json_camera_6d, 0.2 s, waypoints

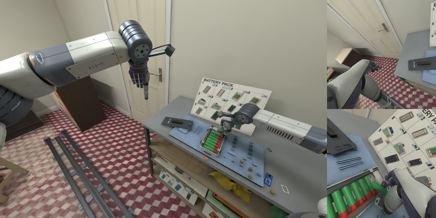R 366 140 666, -2 88 48, 14 -47 87, 5, tips 19 32 106, 19 61 107, 7 45 62, -10 43 56, -22 42 51. L -83 -83 490, 0 81 58, 23 57 -79, 96, tips 15 12 123, 21 -106 124, 4 -106 125, -13 -107 122, -28 -104 102. Base. Camera 560, 0 -81 -58
{"right": {"position": [0.366, 0.140, 0.666], "rotation": [-0.990, -0.081, 0.115, 0.139, -0.471, 0.871], "gripper": 0.005, "thumb": [0.019, 0.032, 0.106], "index": [0.019, 0.061, 0.107], "middle": [0.007, 0.045, 0.062], "ring": [-0.010, 0.043, 0.056], "little": [-0.022, 0.042, 0.051]}, "left": {"position": [-0.083, -0.083, 0.490], "rotation": [0.974, -0.131, 0.184, 0.226, 0.568, -0.791], "gripper": 0.096, "thumb": [0.015, 0.012, 0.123], "index": [0.021, -0.106, 0.124], "middle": [0.004, -0.106, 0.125], "ring": [-0.013, -0.107, 0.122], "little": [-0.028, -0.104, 0.102]}, "base": [0.000, 0.000, 0.000]}

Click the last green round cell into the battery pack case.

{"right": {"position": [0.356, 0.132, 0.679], "rotation": [-0.905, -0.245, 0.347, 0.421, -0.415, 0.806], "gripper": 0.000, "thumb": [0.019, 0.039, 0.103], "index": [0.020, 0.055, 0.104], "middle": [0.007, 0.045, 0.063], "ring": [-0.011, 0.043, 0.056], "little": [-0.021, 0.041, 0.051]}, "left": {"position": [-0.083, -0.082, 0.490], "rotation": [0.974, -0.132, 0.184, 0.226, 0.567, -0.792], "gripper": 0.096, "thumb": [0.015, 0.012, 0.123], "index": [0.021, -0.106, 0.124], "middle": [0.004, -0.106, 0.125], "ring": [-0.013, -0.107, 0.122], "little": [-0.028, -0.104, 0.102]}, "base": [0.000, 0.000, 0.000]}
